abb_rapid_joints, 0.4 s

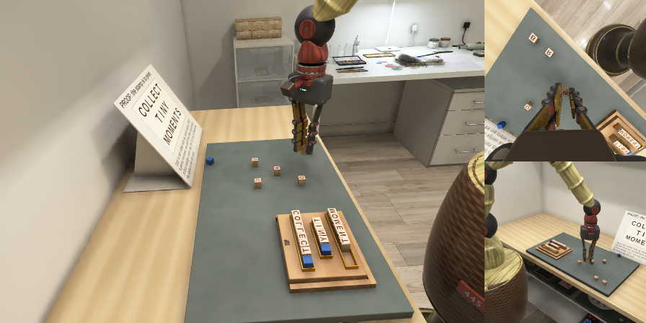R joints 55 7 35 100 0 37 100, 315 -412 102, 0 -1 -100, -42 91 -1, 15. Torso joints 172. Camera 703 157 472, -30 -80 -53, -93 38 -5
MoveAbsJ [55.4,7.4,34.9,100.1,0.0,37.0,99.9], vmax, fine, tool0;
g_MoveTo 14.8;
Set_torso [172.3];

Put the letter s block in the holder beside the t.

MoveAbsJ [44.3,0.6,36.3,107.6,0.5,35.2,96.4], vmax, fine, tool0;
g_MoveTo 0.0;
